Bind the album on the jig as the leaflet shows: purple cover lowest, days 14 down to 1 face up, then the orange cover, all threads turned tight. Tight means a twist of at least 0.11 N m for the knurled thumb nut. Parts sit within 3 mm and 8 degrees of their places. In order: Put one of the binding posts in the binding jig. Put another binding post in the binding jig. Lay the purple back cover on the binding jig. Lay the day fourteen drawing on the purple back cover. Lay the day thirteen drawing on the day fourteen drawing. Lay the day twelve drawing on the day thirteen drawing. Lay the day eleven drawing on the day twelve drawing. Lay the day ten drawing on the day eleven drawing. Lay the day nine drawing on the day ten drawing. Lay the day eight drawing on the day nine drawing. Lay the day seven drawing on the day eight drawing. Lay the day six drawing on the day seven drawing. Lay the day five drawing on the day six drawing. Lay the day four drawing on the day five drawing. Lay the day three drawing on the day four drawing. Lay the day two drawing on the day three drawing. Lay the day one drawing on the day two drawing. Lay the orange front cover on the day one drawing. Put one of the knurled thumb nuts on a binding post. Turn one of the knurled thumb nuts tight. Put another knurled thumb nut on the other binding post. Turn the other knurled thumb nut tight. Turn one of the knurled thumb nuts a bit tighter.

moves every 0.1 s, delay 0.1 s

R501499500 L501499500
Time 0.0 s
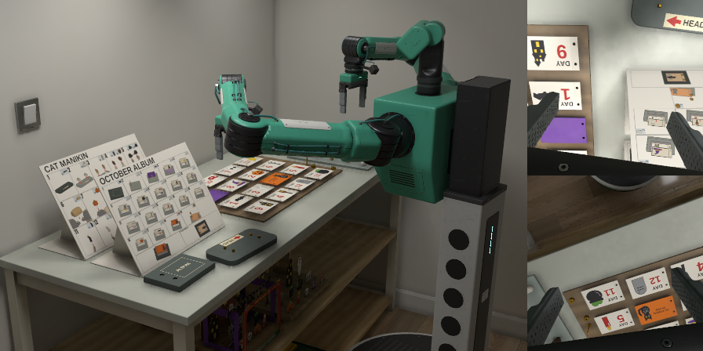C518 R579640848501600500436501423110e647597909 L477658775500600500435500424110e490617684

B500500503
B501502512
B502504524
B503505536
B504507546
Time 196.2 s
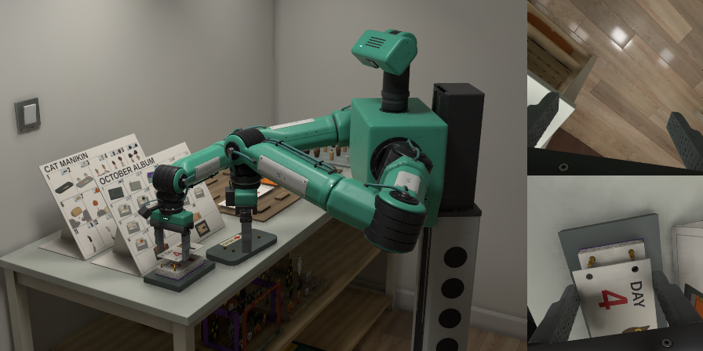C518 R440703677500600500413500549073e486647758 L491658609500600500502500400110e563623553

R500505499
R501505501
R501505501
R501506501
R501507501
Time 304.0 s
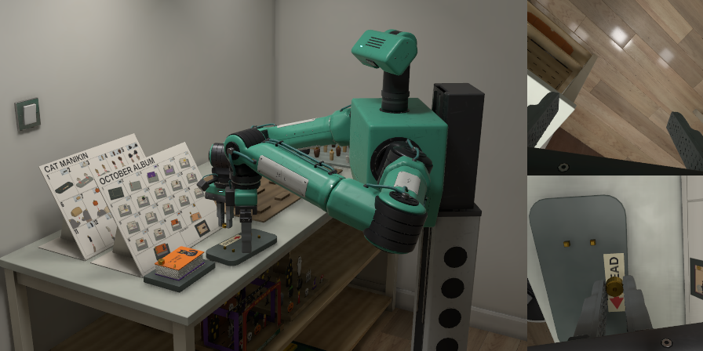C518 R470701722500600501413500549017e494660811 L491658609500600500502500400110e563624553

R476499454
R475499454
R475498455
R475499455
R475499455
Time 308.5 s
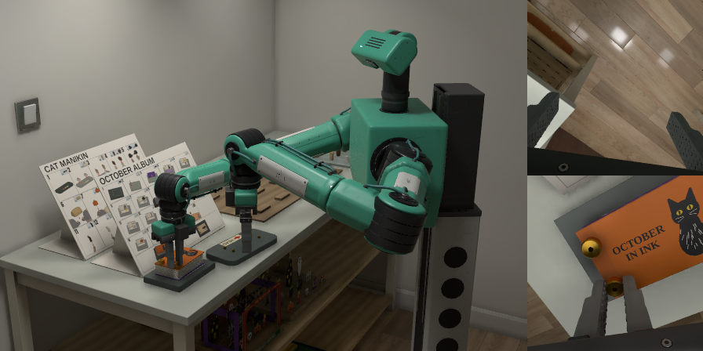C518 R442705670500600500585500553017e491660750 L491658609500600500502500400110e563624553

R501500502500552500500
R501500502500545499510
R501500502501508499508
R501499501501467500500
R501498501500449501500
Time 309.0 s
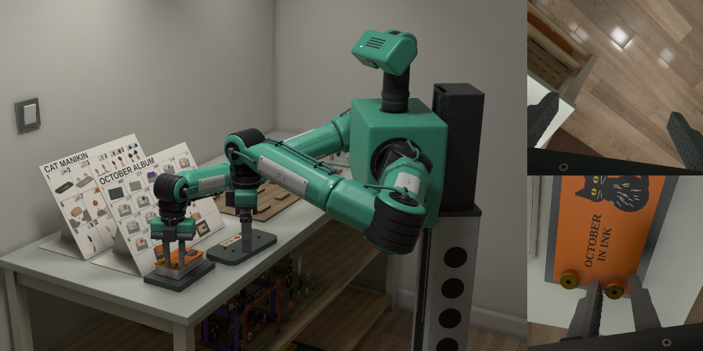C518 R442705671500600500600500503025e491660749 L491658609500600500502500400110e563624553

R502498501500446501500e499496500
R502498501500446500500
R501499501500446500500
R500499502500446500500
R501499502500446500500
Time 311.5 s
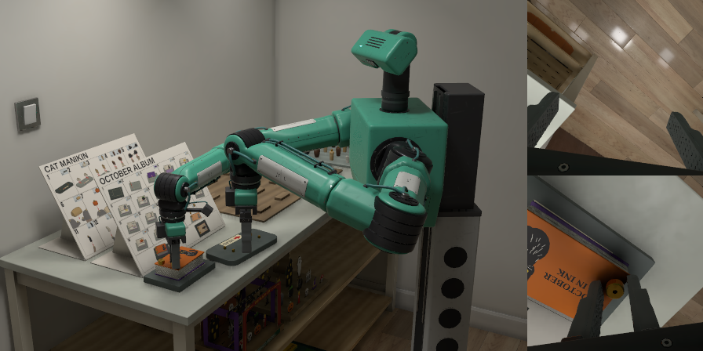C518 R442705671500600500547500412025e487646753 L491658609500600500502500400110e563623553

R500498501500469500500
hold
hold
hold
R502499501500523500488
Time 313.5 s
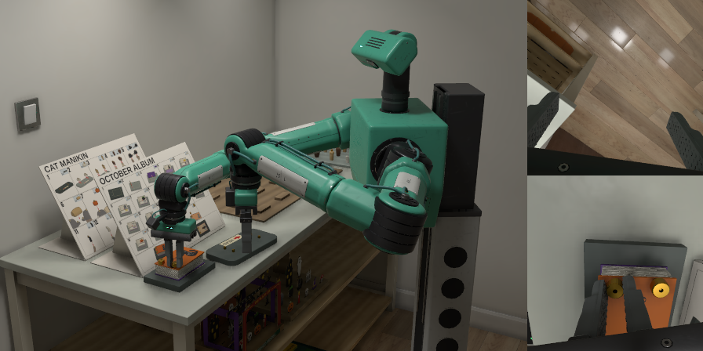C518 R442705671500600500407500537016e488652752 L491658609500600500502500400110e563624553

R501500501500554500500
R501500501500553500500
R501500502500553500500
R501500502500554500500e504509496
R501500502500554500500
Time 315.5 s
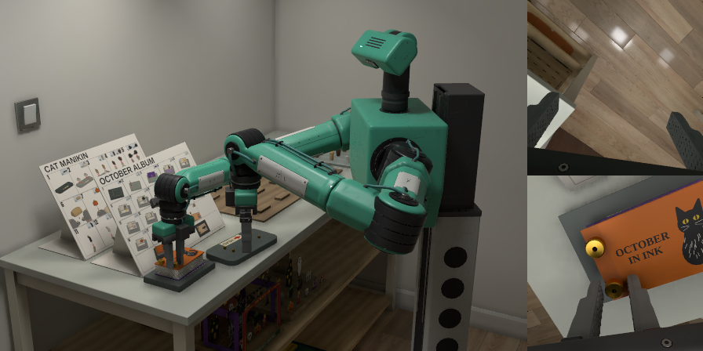C518 R442705671500600501547500588025e490656751 L491658609500600500502500400110e563624553

R501498501500447500500
R501498501500446500500
R501499501500446500500
R501499501500446501500
R501498501499446500500
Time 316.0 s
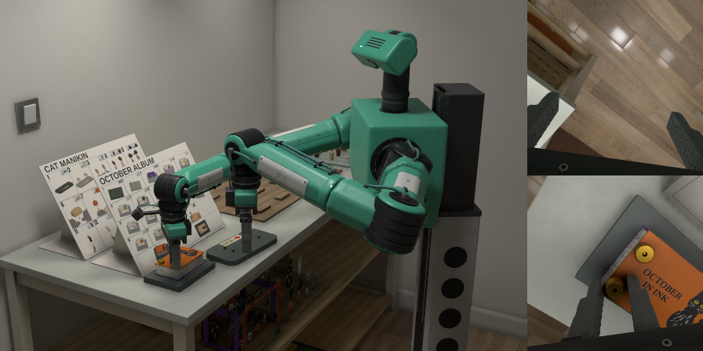C518 R442705671500600501458499591025e489653751 L491658609500600500502500400110e563624553

R501499501500447500500
R501499501500447501500
R502499500500446500500e501498498
R501499501500446500500
R501499501500446500500
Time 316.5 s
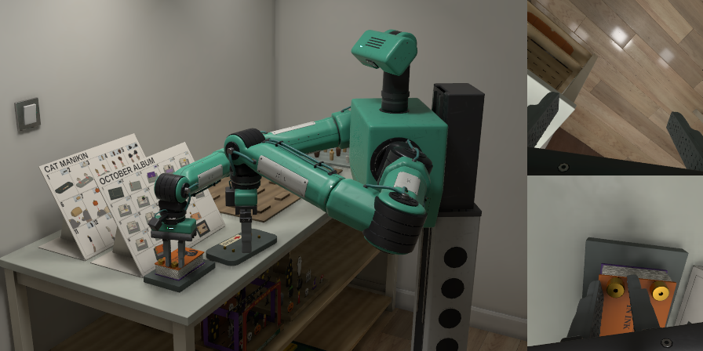C518 R442705671500600500401500511025e488650752 L491658609500600500502500400110e563624553

R501498501500446500500
R501499501500446500500
R501499501500446501500
R501498501500447501500
R501498501500447500500
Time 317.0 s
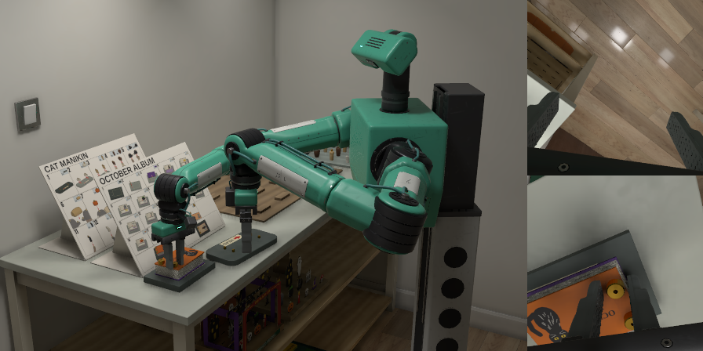C518 R442705670500600500449500414025e487647753 L491658609500600500502500400110e563624553

R501499502500446500500
R501499501500446500500e501501496
R501499501500447500500
R502499501500446501500
R501499501500450501500
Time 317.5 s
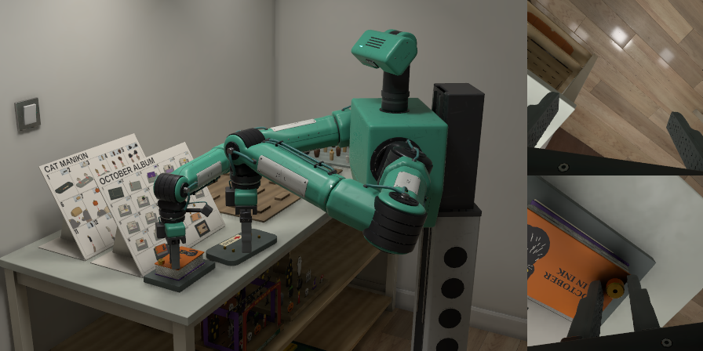C518 R442705671501600500548500412025e487646753 L491658609500600500502500400110e563623553

R501499501500470500500
R501499501500489500500
hold
hold
R501498501500524500488
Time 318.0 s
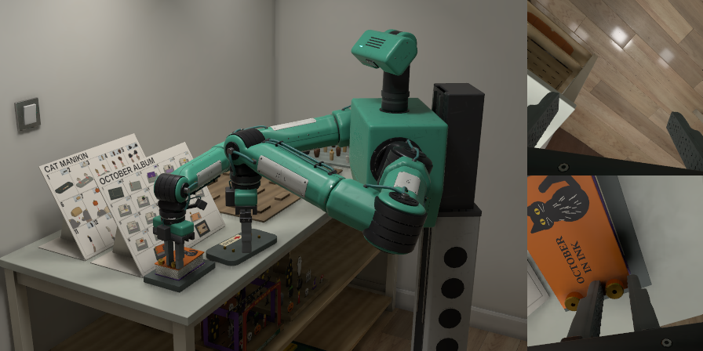C518 R442705671500600500577500437025e487645753 L491658609500600500502500400110e563623553

R501499501500547500500
R501499501500553500500
R501499501500553500500
R501499501499554500495
R501499502499554500500e501508497
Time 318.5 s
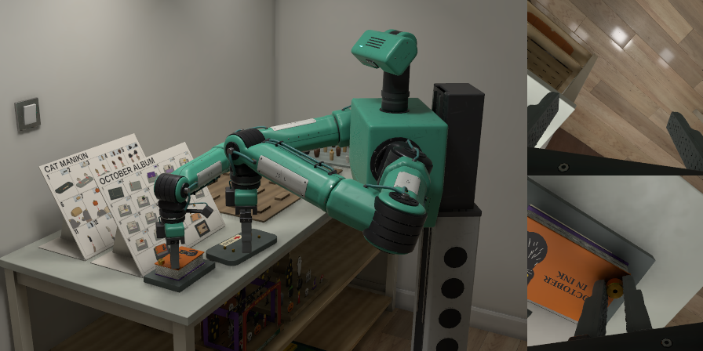C518 R442705670500600500502500400016e487646753 L491658609500600500502500400110e563623553

R501499502499554499500
R502499501500554499500
R502499501500554500500
R502499501500554500500
R501499502500554499500
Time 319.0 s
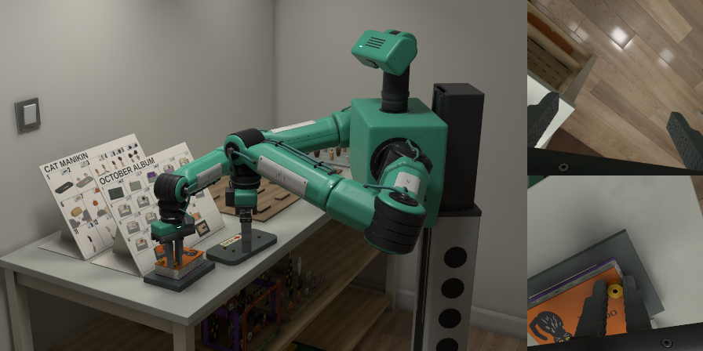C518 R442705670500600500421500439016e488649753 L491658609500600500502500400110e563624553

R501499502500553499500
R502499502500553500500e502508496
R502499501500554500500
R501499501500554500500
R501499501500554500500
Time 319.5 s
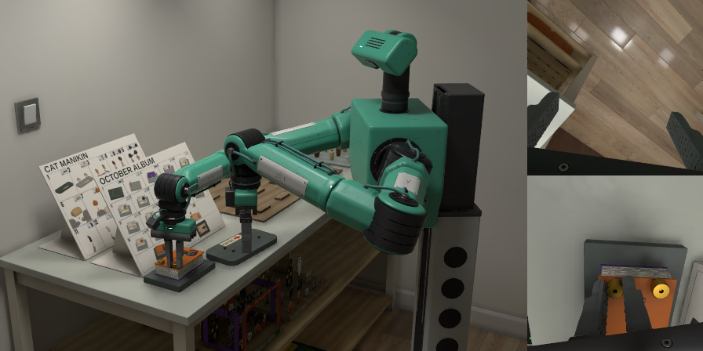C518 R442705671500600500407500537016e488652752 L491658609500600500502500400110e563624553

R501499502500554500500
R502499502500553500500
R502499502500553500500
R501499502500554499500e504509493
R501500502500554499500
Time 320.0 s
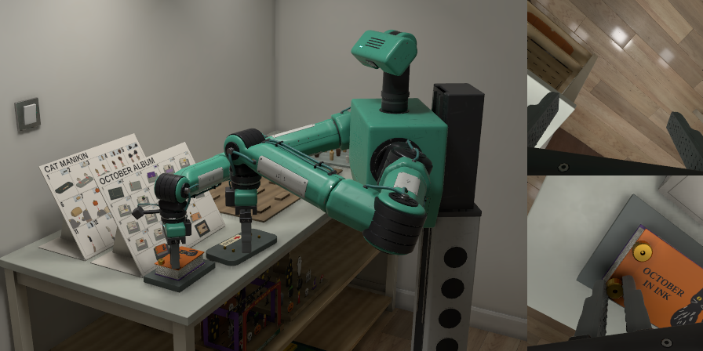C518 R442705671500600500495500600016e489656752 L491658609500600500502500400110e563624553

R502500501500554500500
R502500502500554500500
R501500502500554499500
R501500502500554499500
R502500502501554499500
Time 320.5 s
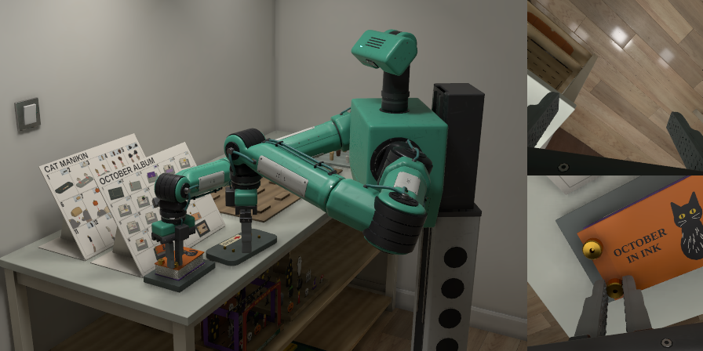C518 R442705670500600499583501555016e490659750 L491658609500600500502500400110e563624553

R502500502500553499500
R501500501500546499510
R501500501500508499509
R502499501500467500500
R501498501500449501500e498494499
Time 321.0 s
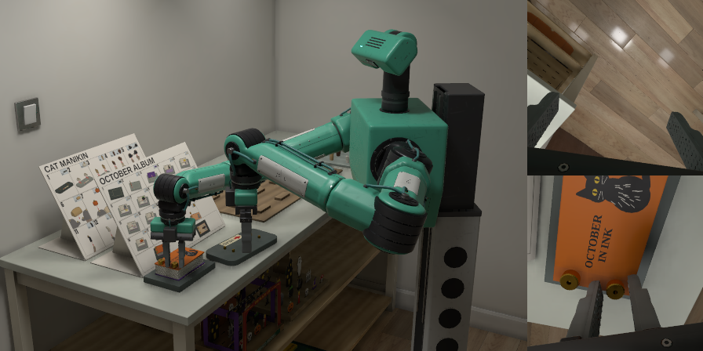C518 R442706671500600500600500504025e491660750 L491658609500600500502500400110e563624553

R501498501500446501500
R501499501500446500500
R501498501500447500500
R501499501500447501500
R501499501500446501500
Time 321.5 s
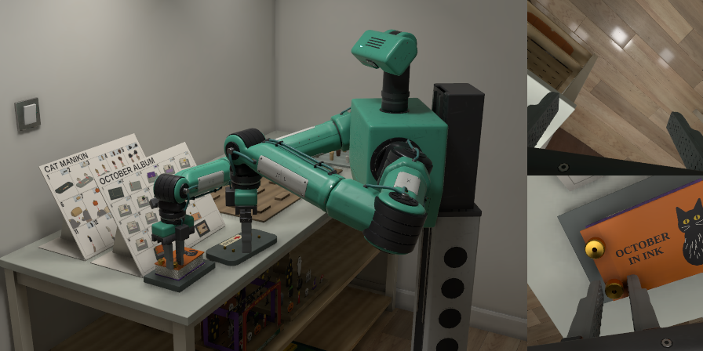C518 R442705671501600500557500582025e490657751 L491658609500600500502500400110e563624553

R501498501500446500500
R501498501500447500500
R501499501500446501500e500498498
R501499501500446501500
R502499501500447500500
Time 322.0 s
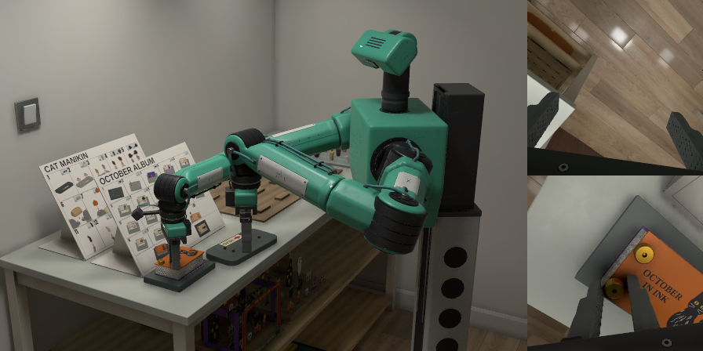C518 R442705671500600500458500591025e489654752 L491658609500600500502500400110e563623553

R501498501500446500500
R501499501500446500500
R501499501500446500500
R501498501500446500500
R501498501500447501500
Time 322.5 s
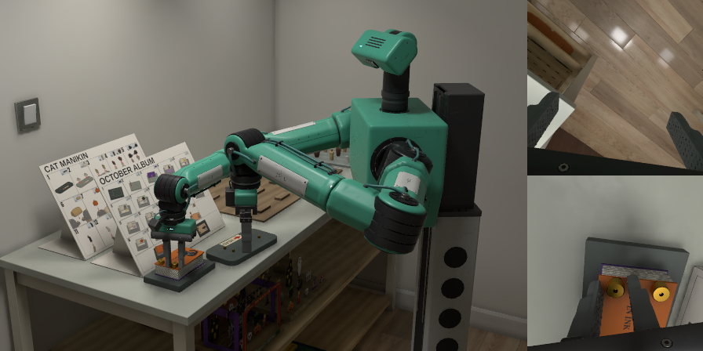C518 R442706671500600500401500510025e488650752 L491658609500600500502500400110e563623553

R501499501500446500500
R501499501500446500500
R501499501500447500500
R501498501500447500500e501500497
R501499501500446500500
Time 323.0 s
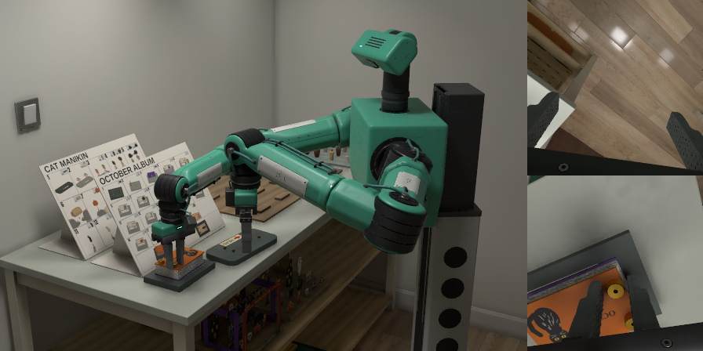C518 R442705671500600500440500420025e487647752 L491658609500600500502500400110e563623553

R502500501500446500500
R501498501500446501500
R501498501500446501500
R501499501500447500500
R501499501500450500500
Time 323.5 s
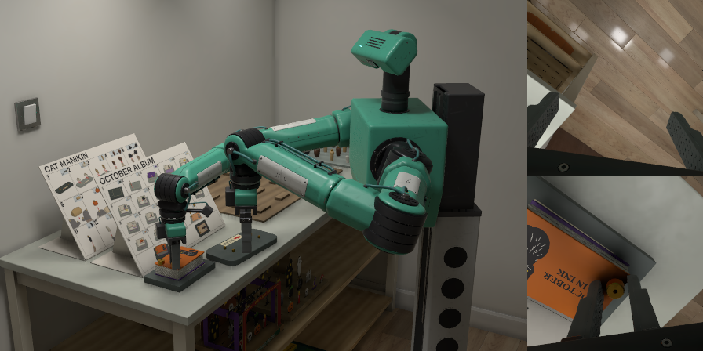C518 R442705671500600500539500408025e487646753 L491658609500600500502500400110e563623553

R501499501500469500500
hold
hold
hold
R501499501500523500488
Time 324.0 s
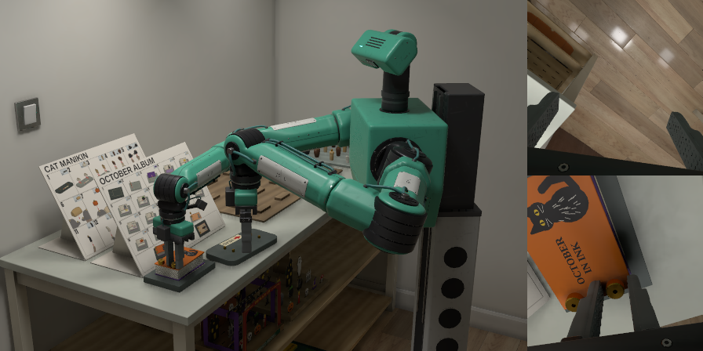C518 R442705671501600500577500436025e487645753 L491658609500600500502500400110e563623553

R501499501500546500500
R502499501500553500500
R501499501500553500500e502507496
R501498501499553500500
R501499501499554500495
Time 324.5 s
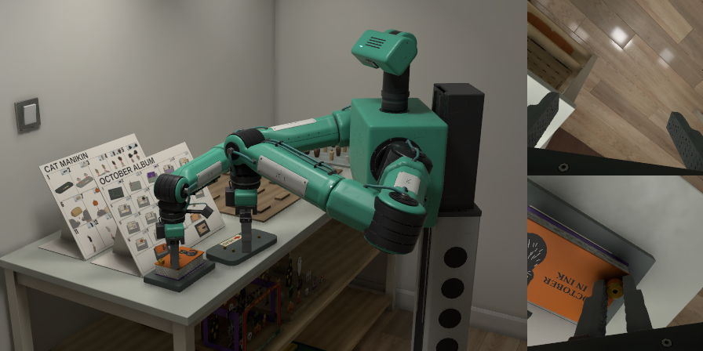C518 R442705671500600500502500400016e487647753 L491658609500600500502500400110e563624553

R502499501500554500500
R502499501500554500500
R501499502500554500500
R501498502499554499500
R501498501499554499500
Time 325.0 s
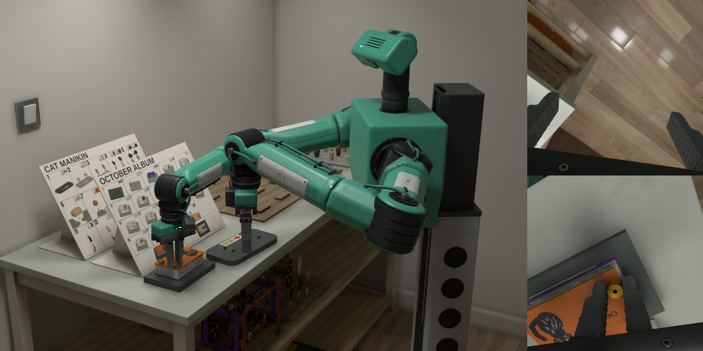C518 R442705671500600500415500448016e488649753 L491658609500600500502500400110e563624553

R502499501500553500500e502507495
R502499501500553500500
R502499501500554500500
R501499502500554500500
R501499502500553499500
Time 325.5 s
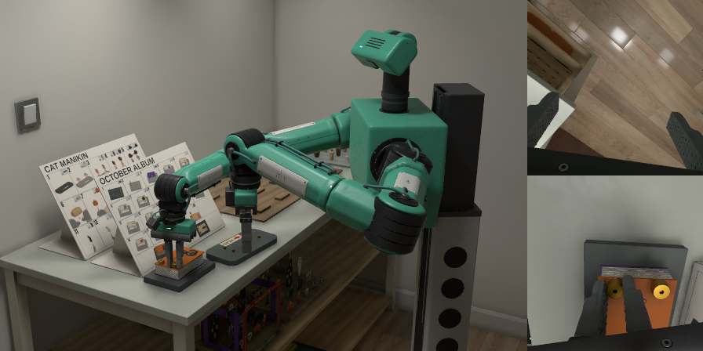C518 R442705671500600500407500537016e488651752 L491658609500600500502500400110e563624553

R501499502500554499500
R501499501500554500500e503507495
R502499501500554500500
R502499502500554500500
R501499502500554500500
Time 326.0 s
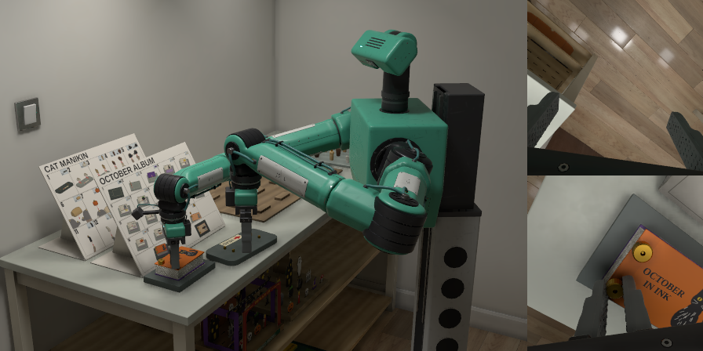C518 R442705670500600500495500600016e489655752 L491658609500600500502500400110e563624553

R501499502500553499500e503507492
R501499502500554499500
R502499502501554499500
R502499502501553499500
R502499501500553500500
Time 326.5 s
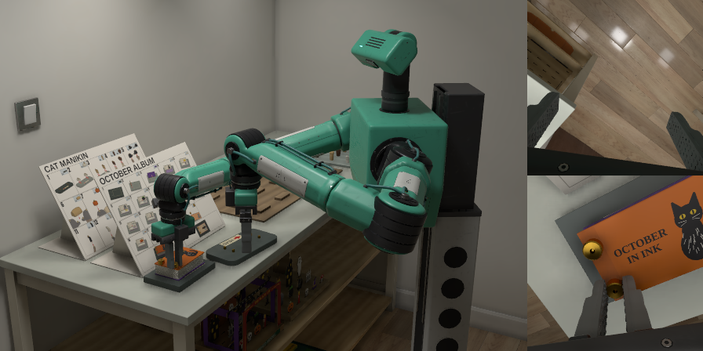C518 R442705671500600500583500556016e490659750 L491658609500600500502500400110e563623553

R502499501500554500500
R501499502500546499510e504508492
R501499502500508499509
R502499501500467500500
R501498501500449501500
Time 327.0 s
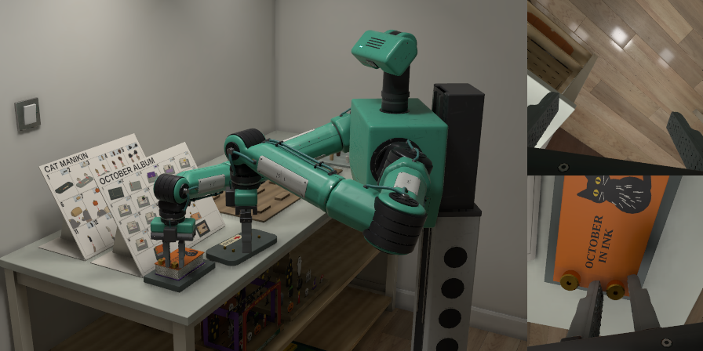C518 R442706671500600500600500496025e491661749 L491658609500600500502500400110e563624553

R501498501500446500500
R501498501500446500500
R501499501500446501500
R501499501500446501500
R501498501500447500500
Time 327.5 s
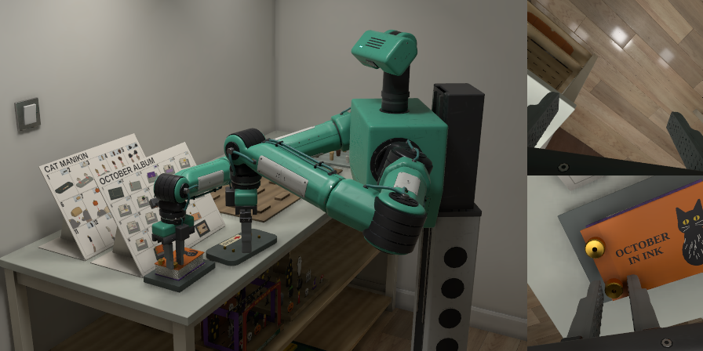C518 R442706671500600500547500588025e489656751 L491658609500600500502500400110e563624553

R501498501500447500500
R501499501500446501500
R501499501500446501500e500497498
R501499501500447500500
R502499500500446500500
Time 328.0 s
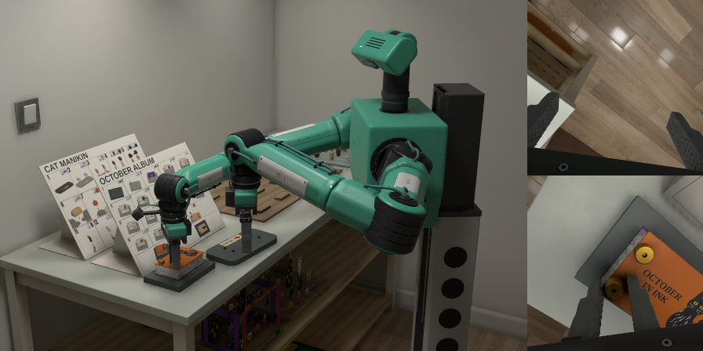C518 R442705671500600500449500586025e489653752 L491658609500600500502500400110e563623553

R501498501500446501500
R501498501500446500500
R501499501500446500500
R501499501500446500500
R501499501500447500500
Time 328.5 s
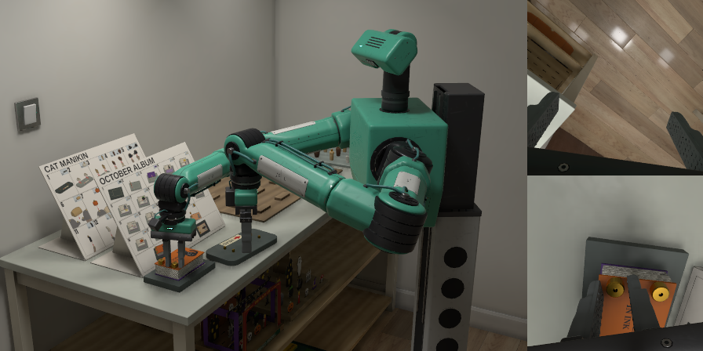C518 R442705671500600500400500499025e488649752 L491658609500600500502500400110e563623553

R501499501500447500500
R501499501500446501500e500500497
R501498501500446500500
R502498501500446500500
R501498501500446500500
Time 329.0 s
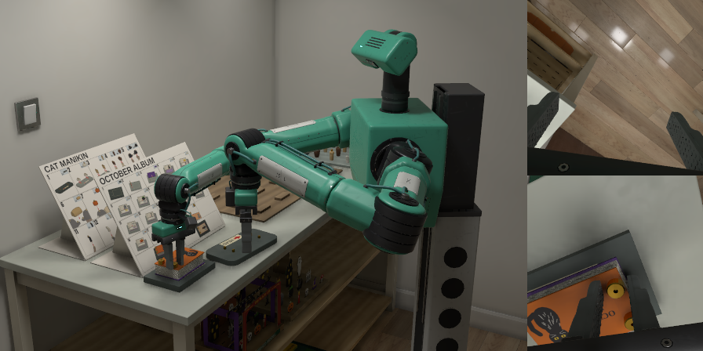C518 R442705671500600500449500414025e487648753 L491658609500600500502500400110e563624553

R501499501500446500500
R501499501500447500500
R501499501500447501500
R501499501500446501500
R501499501500450500500
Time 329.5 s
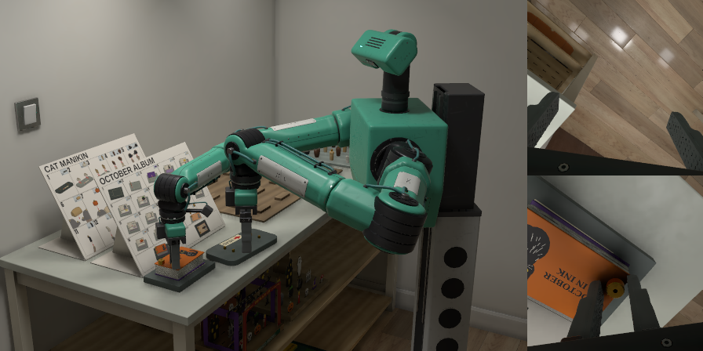C518 R442705671500600500539500408025e487646753 L491658609500600500502500400110e563624553

R501499501500470500500
R501499501500490500500
R501499501500498500500
hold
hold
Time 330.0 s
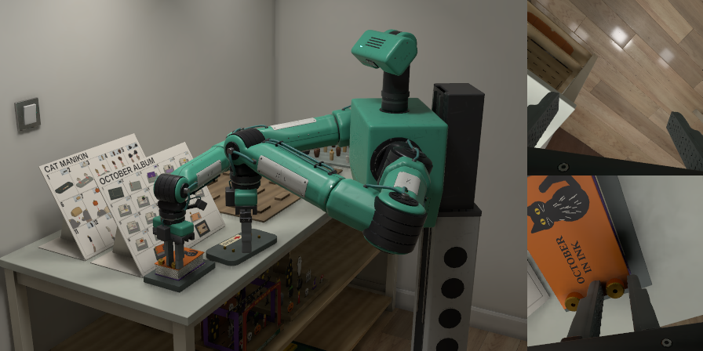C518 R442706671500600500577500437025e487645753 L491658609500600500502500400110e563624553

R501498501500523500485
R501498502500546500500
R502499502500554500500e501506497
R502499501500554500500
R501499501499553500500
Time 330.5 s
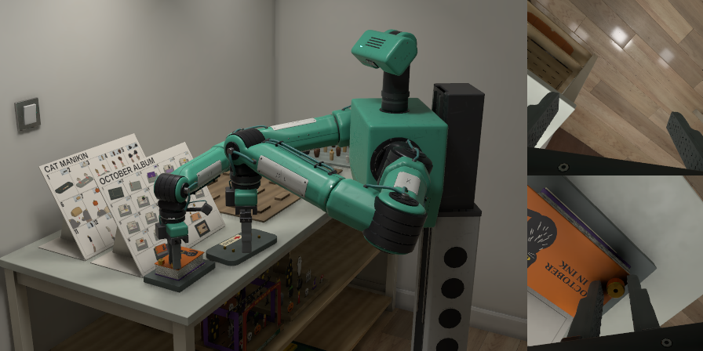C518 R442705671500600500522500402023e487646753 L491658609500600500502500400110e563624553

R500499501499554500500
R500499501500554500500
R501499502500554500500
R501499502500554500490e502507497
R501499502500554500500
